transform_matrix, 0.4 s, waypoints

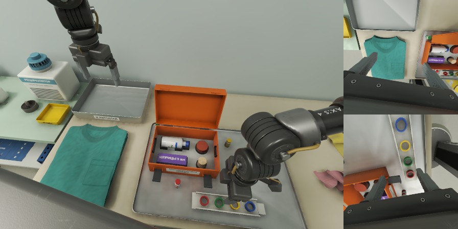R 337 -95 117, 1 7 -100, -98 -19 -2, 75. L 494 395 322, 0 0 -100, 0 -100 0, 110. Base. Camera 123 24 688, 61 19 -77, 30 -95 0
right matrix: 0.191 -0.982 0.011 0.337 -0.979 -0.190 0.071 -0.095 -0.067 -0.024 -0.997 0.117; gripper: 0.075
left matrix: 1.000 0.000 0.000 0.494 0.000 -1.000 -0.001 0.395 0.000 0.001 -1.000 0.322; gripper: 0.110
base: 0.000 0.000 0.000

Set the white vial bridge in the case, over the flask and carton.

right matrix: 0.191 -0.982 0.002 0.316 -0.982 -0.191 0.001 -0.126 -0.001 -0.003 -1.000 0.067
left matrix: 1.000 0.000 -0.001 0.494 0.000 -1.000 0.000 0.395 -0.001 0.000 -1.000 0.321
